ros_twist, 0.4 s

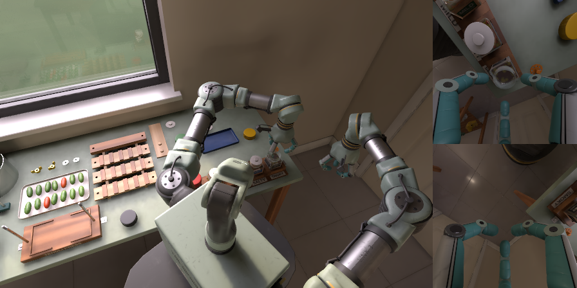R 584 -21 140, 0 0 -100, 16 99 0, 25, tips 0 -21 132, 18 10 132, -18 10 132. L 503 190 121, 0 1 -100, 31 95 1, 62, tips 0 39 141, 34 -20 141, -34 -20 141. Base. Camera -115 -144 929, 42 49 -76, 76 -65 1

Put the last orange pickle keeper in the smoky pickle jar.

right_twist: {linear: {x: 0.000, y: 0.000, z: 0.000}, angular: {x: 0.00, y: 0.00, z: 0.00}}
right_gripper: {position: 0.025}
right_thumb: {thumb_x: 0.000, thumb_y: 0.000, thumb_z: 0.000}
right_index: {index_x: 0.000, index_y: 0.000, index_z: 0.000}
right_middle: {middle_x: 0.000, middle_y: 0.000, middle_z: 0.000}
left_twist: {linear: {x: 0.002, y: 0.001, z: 0.002}, angular: {x: -0.02, y: 0.00, z: -0.57}}
left_gripper: {position: 0.032}
left_thumb: {thumb_x: 0.000, thumb_y: -0.024, thumb_z: -0.015}
left_index: {index_x: -0.027, index_y: 0.016, index_z: -0.011}
left_middle: {middle_x: 0.028, middle_y: 0.016, middle_z: -0.011}
cmd_vel: {linear: {x: 0.000, y: 0.000}, angular: {z: 0.000}}
